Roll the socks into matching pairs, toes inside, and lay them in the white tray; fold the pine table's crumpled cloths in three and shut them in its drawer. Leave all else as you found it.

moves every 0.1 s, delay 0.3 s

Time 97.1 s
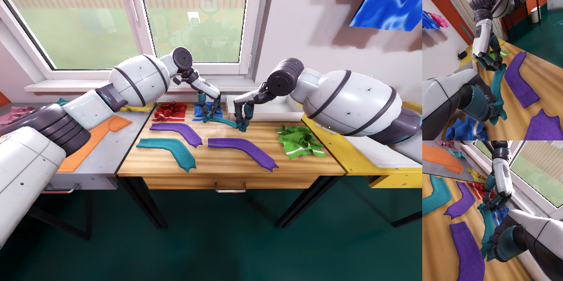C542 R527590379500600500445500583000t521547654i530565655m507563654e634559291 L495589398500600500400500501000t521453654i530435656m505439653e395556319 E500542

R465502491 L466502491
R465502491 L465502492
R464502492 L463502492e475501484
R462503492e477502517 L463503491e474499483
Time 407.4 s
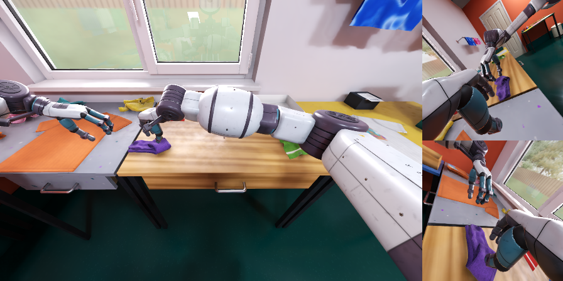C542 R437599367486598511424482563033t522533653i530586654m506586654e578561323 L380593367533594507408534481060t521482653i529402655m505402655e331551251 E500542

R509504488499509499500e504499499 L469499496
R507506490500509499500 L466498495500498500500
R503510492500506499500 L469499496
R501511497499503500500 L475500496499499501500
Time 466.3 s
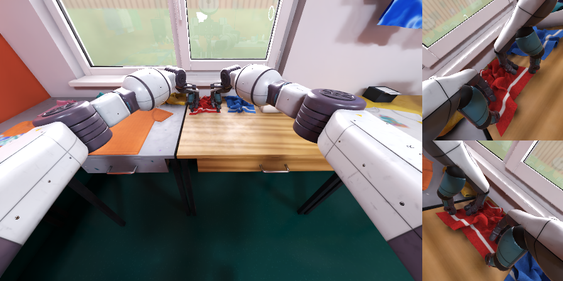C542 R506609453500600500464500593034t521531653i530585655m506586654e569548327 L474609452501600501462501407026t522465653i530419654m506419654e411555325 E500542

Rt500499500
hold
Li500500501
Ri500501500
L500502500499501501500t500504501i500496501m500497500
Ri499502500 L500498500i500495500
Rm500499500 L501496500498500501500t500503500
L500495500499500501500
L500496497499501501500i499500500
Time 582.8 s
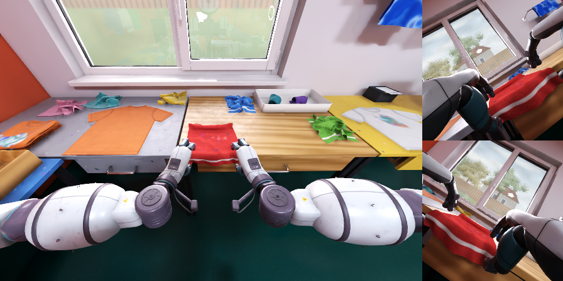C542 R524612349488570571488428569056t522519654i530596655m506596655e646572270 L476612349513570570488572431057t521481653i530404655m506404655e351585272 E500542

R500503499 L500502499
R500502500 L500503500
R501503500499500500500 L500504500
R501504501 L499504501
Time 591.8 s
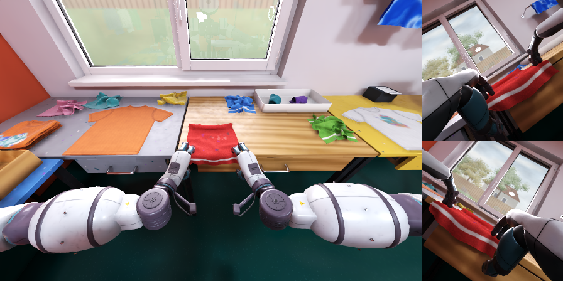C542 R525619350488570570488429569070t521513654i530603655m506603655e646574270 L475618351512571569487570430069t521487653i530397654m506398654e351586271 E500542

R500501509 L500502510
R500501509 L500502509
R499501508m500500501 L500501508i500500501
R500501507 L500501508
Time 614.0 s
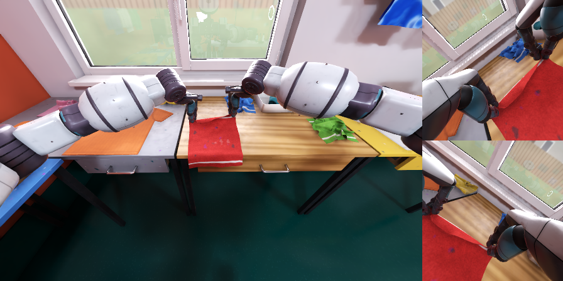C542 R525593407498600509483491598000t521548654i531564655m506562654e622544304 L477597404502600509482509402000t522456654i530437655m506440654e375561307 E500542

hold
hold
hold
hold
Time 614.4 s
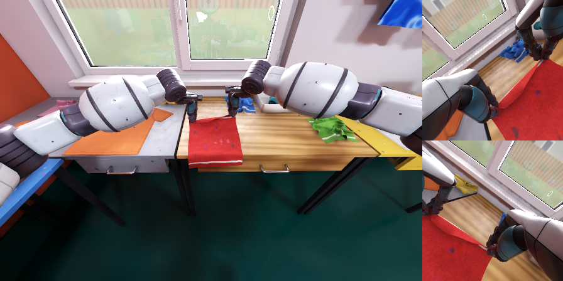C542 R525593407498600508483491598000t521548654i531564655m506562654e622544304 L477597404502600509482509402000t522456654i530437655m506440654e375561307 E500542

hold
hold
hold
hold
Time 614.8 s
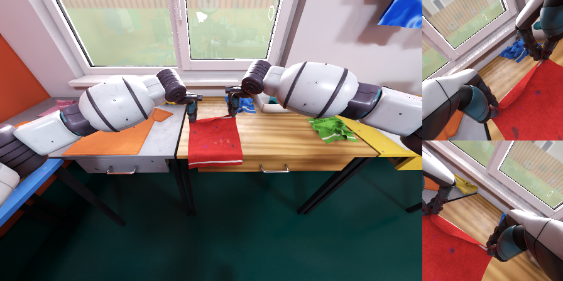C542 R525593407498600509483491598000t521548654i531564655m506562654e622544304 L477597404502600509482509402000t522456654i530437655m506440654e375561307 E500542

hold
hold
hold
hold
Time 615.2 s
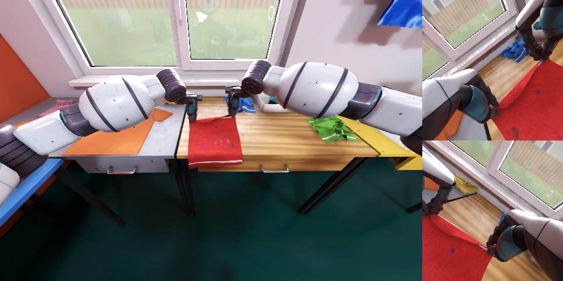C542 R525593407498600509483491598000t521548654i531564655m506562654e622544304 L477597404502600509482509402000t522456654i530437655m506440654e375561307 E500542

hold
hold
R500500501
R500500503 L500500503499500501500
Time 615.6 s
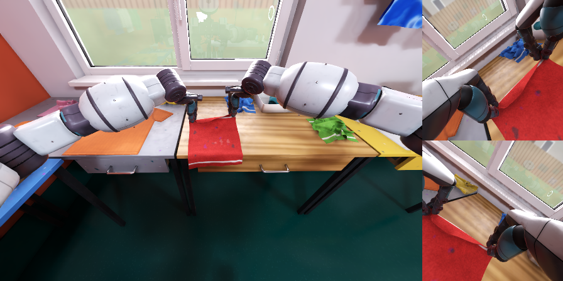C542 R525593407498600509483491598000t521548654i531564655m506562654e622544304 L477597404502600509482509402000t522456654i530437655m506440654e375561307 E500542

R500501505 L500501506
R500502507499500500500 L500501510499500500500
R500502509 L499502513e506496505
R499501511499500499500 L500501515499500500500
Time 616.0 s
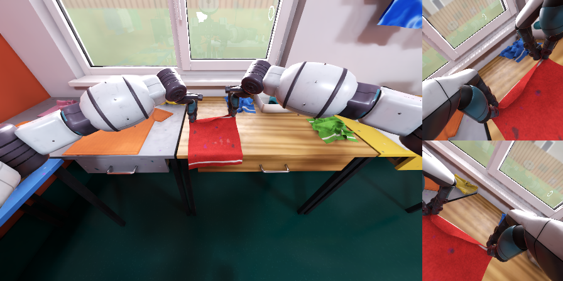C542 R525593409498600509483491598000t521548654i531564655m506562654e621544305 L477597405501600508482508402000t522456654i530437655m506440654e376560308 E500542

R499502512499500499500 L501501516
R499502511499500500500 L501502515499500500500
R500502511499501500500 L500501514499500500500
R500501508499500500500 L500500511
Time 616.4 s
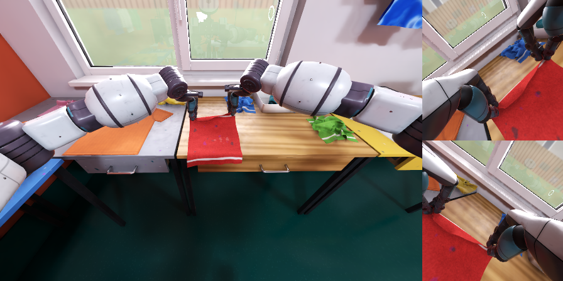C542 R525594413499600507483493598000t521548654i531564655m506562654e618544307 L477598411501600507482507402000t522456654i530437655m506441654e380559310 E500542

R499501505 L500500508
R500500503500500500500 L500500504500500501500
hold
L500500500500500500500
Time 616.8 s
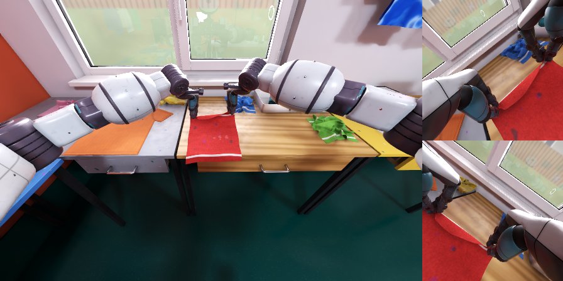C542 R525594416499600505483495598000t521548654i531564655m506562654e616545309 L477599415501600505482505402000t522456654i530437655m506441654e383559312 E500542

L500500500
hold
hold
hold
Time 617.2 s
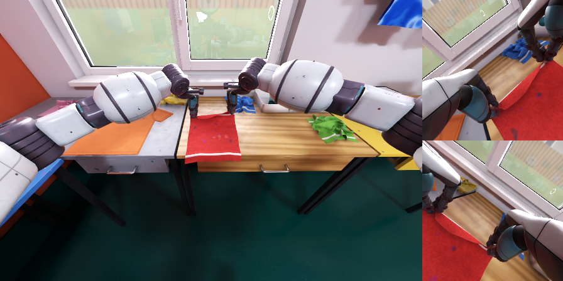C542 R525594417499600505483495598000t521548654i531564655m506562654e616545309 L477598416501600505482505402000t522456654i530437655m506441654e383559312 E500542

R500501502 L500500504
R500502503 L500501507
R500504501501500500500 L501504506501500500500
R500506497503500500500 L501507502504500499500
R501508491507500501500e513506491 L500510495507500499500
R501510486511500502500e519509486 L499511488510500499500
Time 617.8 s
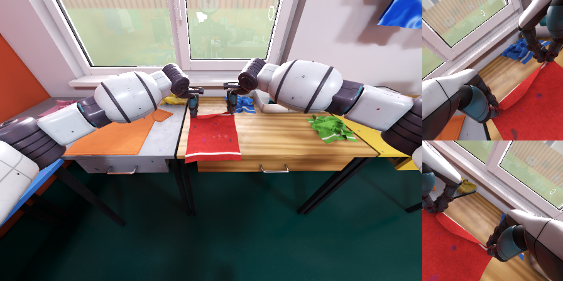C542 R524595417499600505483495598000t521548654i531564655m506562654e615545309 L477599418501600505482505402000t522456654i530437655m506441654e384560313 E500542

R501509482512500502500 L499509483511500498500
R500507481511500502500 L500505482511500498500e480511483
R500506480510500502500 L500503482510500498500e482510484
R500507479509500502500 L500503482510500498500e484511485
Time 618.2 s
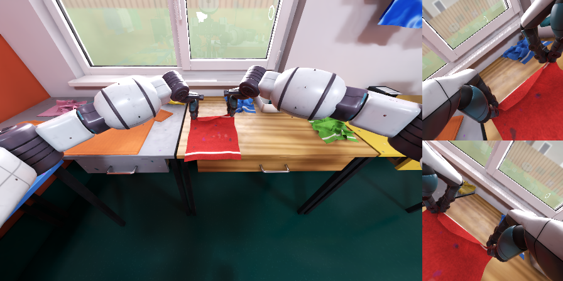C542 R525598414497599517483483597000t521548654i531564655m506562654e622549304 L477603415503599516482516403000t522456654i530437655m506441654e379565308 E500542

R501506480509500502500 L499504483510500499500e486512485
R501507480509500502500 L500504483509500499500e488512486
R500507481509500501500 L500503484509500498500e489512486
R501508481508500501500 L500504485508500499500
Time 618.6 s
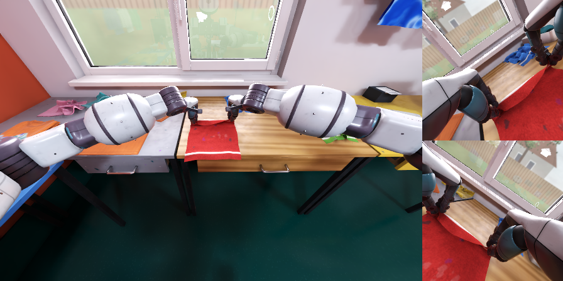C542 R524601406495595531484469594000t521548654i531564655m506562654e629554297 L477603408506595531483532407000t522456654i530437655m506441654e371569302 E500542

R500507481507500501500 L500504485507500499500
R501507481507500501500 L500504485506500499500
R500507481506500501500e508510488 L499504485506500499500
R500507482505500501500e508508489 L500503485505500499500
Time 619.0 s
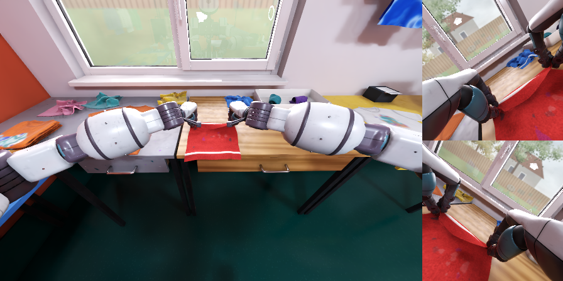C542 R525603398493590543485457589000t521548654i531564655m506562654e634561291 L477604402508590543484543411000t522456654i530437655m506441654e367574296 E500542

R500506483504500501500 L501503485504500499500
R500506485 L500503487503500500500
R500503489502500500500 L500502491502500500500
R500502492 L500501494
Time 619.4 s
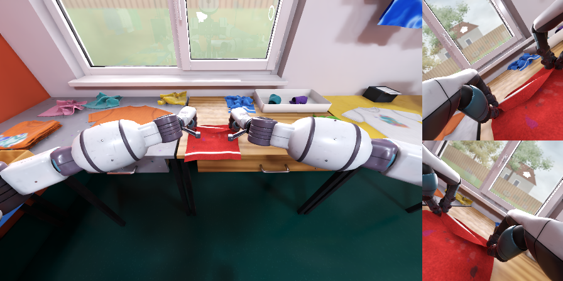C542 R525606391492586550486449585000t521548654i531564655m506562654e637565286 L477606396509586550485551415000t522456654i530437655m506441654e364578291 E500542

R500502496 L500501496
hold
hold
R500500500
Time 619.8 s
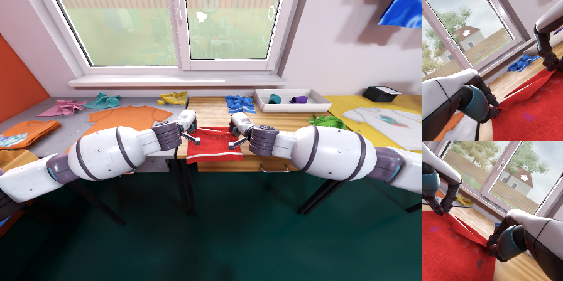C542 R524607386491585552486447584000t521548654i531564655m506562654e638567284 L477606393510585552485553417000t522456654i530437655m506441654e363580290 E500542

hold
Rt501512496i498490496 Lm500502499
R500499500498500500500t501504498i499498499m500505500 L500499499498500500500t500494497i500501499m500494500
R500498500496500500500t501490500i499513501m500515501 L501498498496500501500t500507499i500486501m500481501
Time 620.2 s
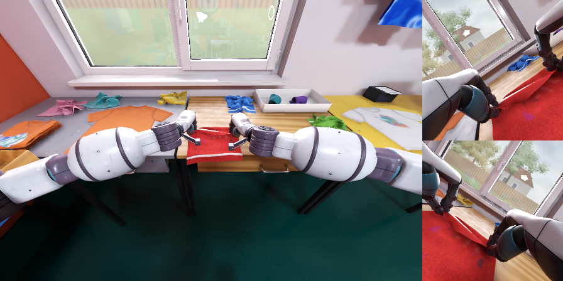C542 R524607386491585552486447584000t521548654i531564655m506562654e638567284 L477606392510585552485553416000t522456654i530437655m506441654e363580289 E500542

R499497500495500499500t501481500i500521501m500522501 L501498497496500501500t499516499i500482499m500476501e500490505
R499497499495500499500t501480500i500521500m500516500 L501498497496500501500t500518500i500478500m500483500e500491505
R499498499495500499500i500514499m500512500 L500499498495500501500t500511500i500485499m500487500
R500499498495500499500t500495500 L501499498495500501500i500492500
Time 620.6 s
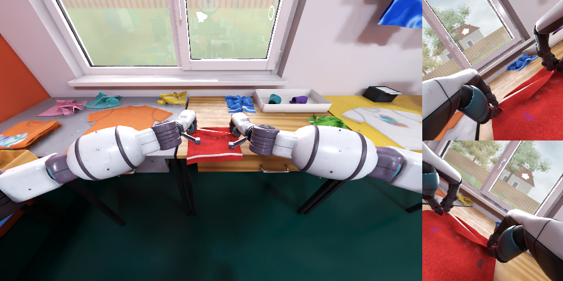C542 R524607386492587549486450585006t521544653i530570656m505572654e638565285 L477606392509587549484550415008t522458653i530431655m506429654e363578291 E500542

R500499499495500499500i500502499 L501498498495500501500
R499499498495500499500e499491504 L501499498495500501500
R498499498495500499500 L500499498495500500500
R498499497496500499500 L500499498495500500500
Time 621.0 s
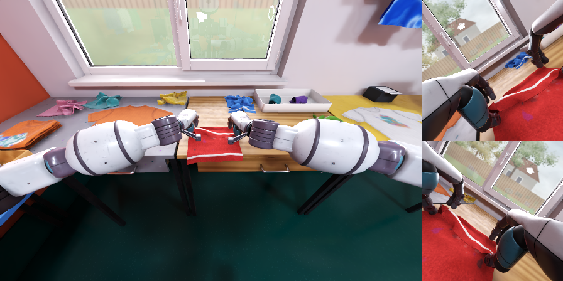C542 R524606385493590543485456589040t522528653i530588655m505587655e637562287 L478605390508590543484544412040t522472653i530412655m505412654e364575292 E500542

R499500497495500500500 L500499498495500501500
R499499496495500500500 L501499497495500501500
R500498496495500499500 L502498495495500501500
R499498494495500499500 L501497494495500501500
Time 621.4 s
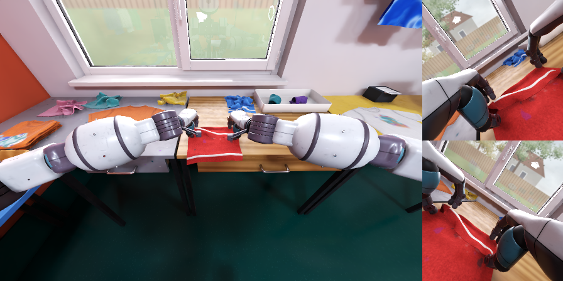C542 R524606384494593537484463591040t522528653i530588655m505588655e637560288 L478605389507593537483537409040t522472653i530412655m505411654e364573294 E500542

R499497493495500499500 L501496493495500501500
R499496492496500499500 L501496493495500501500
R499493493496500499500 L501494493496500501500
R500490493495500499500e500487503 L500491493496500501500
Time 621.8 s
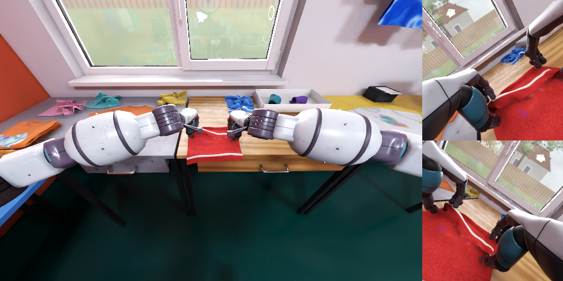C542 R524605382495595530484469594040t522528653i530588655m505588655e636558289 L478605387505595530483531406040t522472653i530412655m505411654e365571295 E500542

R500486493495500499500 L500486493495500500500
R500482493495500499500 L500481493495500500500e501484506
R499478493495500499500 L501478492495500501500
R500477493495500499500 L501477493495500501500
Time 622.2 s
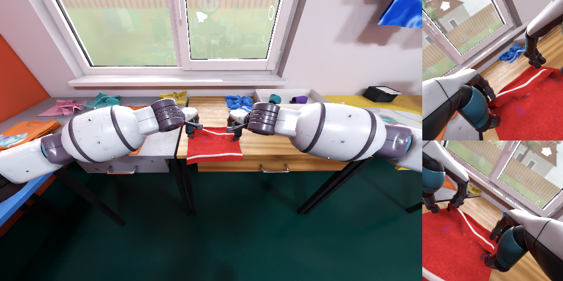C542 R523602378496597524484476596040t522528653i530588655m505588655e636553290 L478602383504597524482524405040t522472653i530412655m505411654e365568297 E500542

R500484495 L501485495
L500494498
hold
L500500501
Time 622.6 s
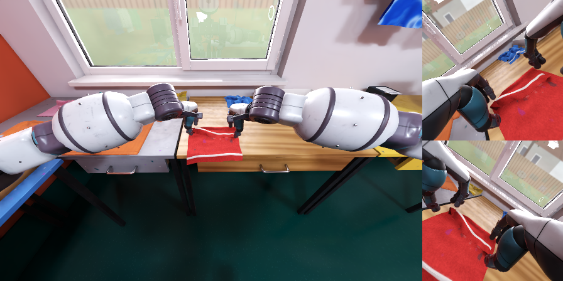C542 R523595375497598518484481597040t522528653i530588655m505588655e636549291 L478594380503598518482519403040t522472653i530412655m505411654e365563298 E500542

hold
hold
L502501505499499500500t500497500i500504500m500504500
L504502511497499500500t500493500i500507500m500507500
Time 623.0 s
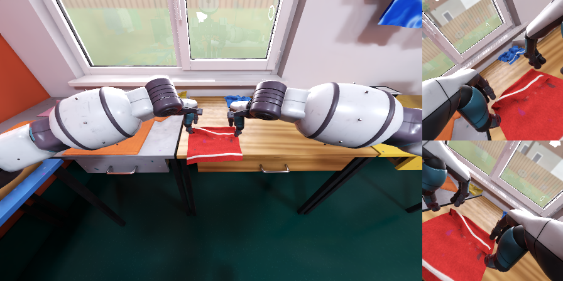C542 R523593375497598517484482597040t522528653i530588655m505588655e636549291 L478593380503598517482518403040t522472653i530412655m505411654e366562299 E500542

L506505518496499501500t500490500i500510500m500510500
L507507521495498501500t500491500i500505500m500505500
L507510522495498501500t500497500i500505500m500505500e518498515
L506512521495498501500t500498500
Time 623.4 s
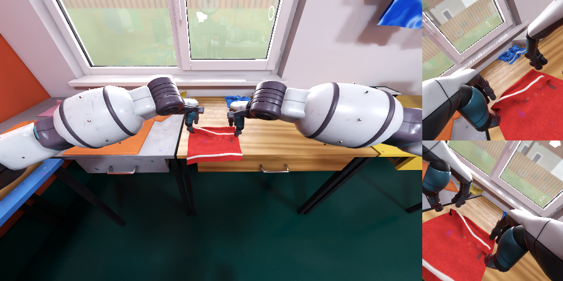C542 R523593375498598517484482597040t522528653i530588655m505588655e636549291 L479593382503599515483516403034t522470653i530416655m506415655e367563301 E500542

L504515517495499501500m500501500
L502517513496500500500t500495499i500504499m500502499
L500519509497500500500t499499500i501500500m500501500
L500520506498500500500t500499500i500501500
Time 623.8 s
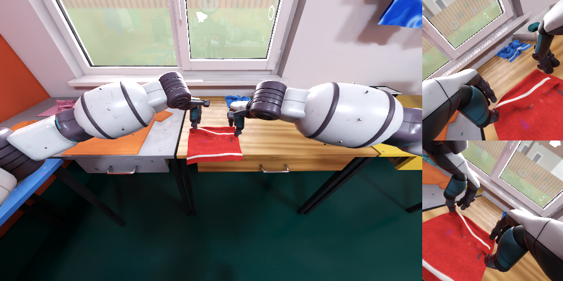C542 R523593375498598517484482597040t522528653i530588655m505588655e636549291 L482598391501600507485507401019t522462653i530423655m506423655e376563307 E500542

L500517503t500501500i500498500
L500512502500500500500t500501500
L500507501i500499500
L500503500
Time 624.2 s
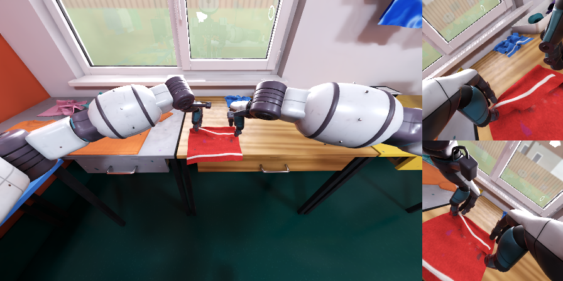C542 R523593375498598517484482597040t522528653i530588655m505588655e636549291 L482606395500600502485502401016t522460653i530425655m506423655e379566308 E500542

hold
hold
Li500499501
hold
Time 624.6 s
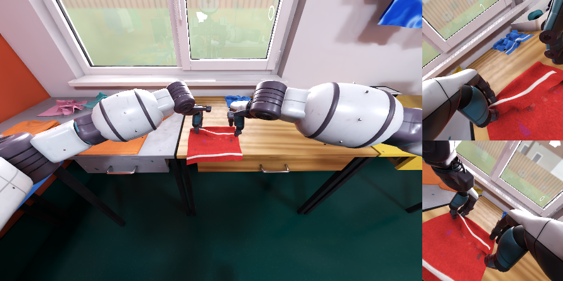C542 R523593375497598517484482597040t522528653i530588655m505588655e636549291 L482608395500600502485502401017t521461653i530424654m506423655e379567308 E500542

hold
L500501500i500499500
L500502500
hold
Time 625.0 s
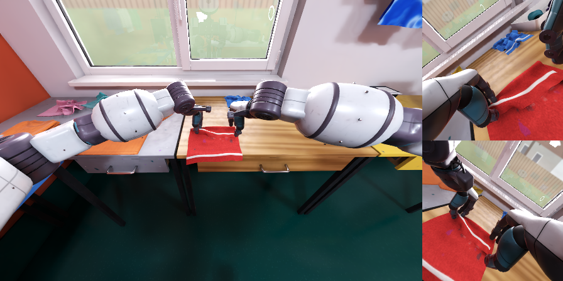C542 R523593375497598517484482597040t522528653i530588655m505588655e636549291 L482608395501600502485502401017t521461653i530423655m506423655e379567307 E500542

hold
Li500499500
L500501500
hold
hold
L500501500
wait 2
L500501499t500502501i500497500m500497500
L500501498499501500500t500506501i500493500m500494500
L499501498t500509500i500488499m500491500
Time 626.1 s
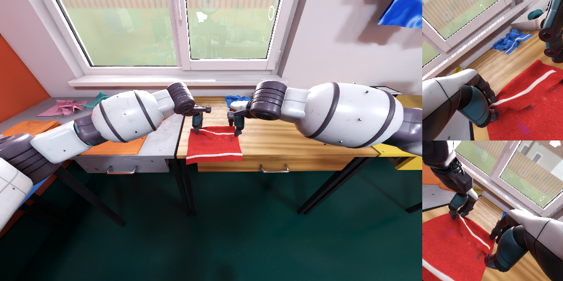C542 R523593375497598517484482597040t522528653i530588655m505588655e636549291 L482609395501600502485502401017t521461653i530423655m506423655e378567307 E500542

L499500498500501501500t500511500i500485499m500490500
L499500498500502501500t500510500i500484499m500490500
L500500498t500507500i500487500
L500500498
